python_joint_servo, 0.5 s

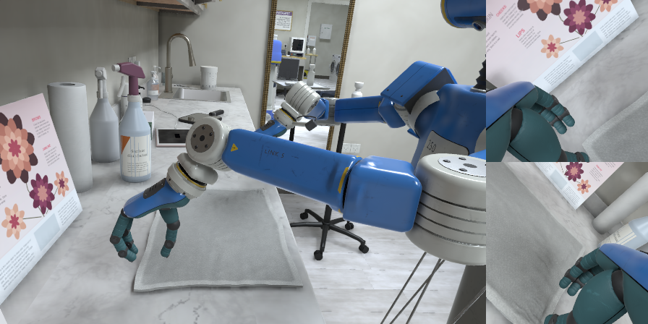R joints 44 63 -35 130 52 -86 55, 513 -169 997, 0 0 -100, 99 17 0, 39, tips 15 20 124, 21 74 125, 4 73 125. L joints 73 57 -67 81 61 -64 51, 722 236 990, 0 0 -100, -99 -10 0, 38, tips 15 -20 124, 21 -73 125, 4 -73 125. Torso joints 605. Base. Camera 595 762 1349, -4 -94 -34, -100 1 8
right.servo_j([0.767, 1.094, -0.614, 2.265, 0.905, -1.496, 0.960])
right.gripper.move(0.039)
right.move_thumb(0.015, 0.020, 0.124)
right.move_index(0.021, 0.074, 0.125)
right.move_middle(0.004, 0.073, 0.125)
left.servo_j([1.281, 1.002, -1.169, 1.421, 1.069, -1.110, 0.894])
left.gripper.move(0.038)
left.move_thumb(0.015, -0.020, 0.124)
left.move_index(0.021, -0.073, 0.125)
left.move_middle(0.004, -0.073, 0.125)
torso.move(0.605)
base.move(0.000, 0.000, 0.000)

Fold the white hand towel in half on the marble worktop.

right.servo_j([0.920, 0.953, -0.669, 1.949, 0.895, -1.469, 0.834])
right.move_thumb(0.015, 0.019, 0.124)
right.move_middle(0.004, 0.074, 0.125)
left.servo_j([1.280, 1.002, -1.169, 1.422, 1.069, -1.110, 0.895])
left.move_thumb(0.016, -0.021, 0.124)
left.move_middle(0.004, -0.073, 0.126)
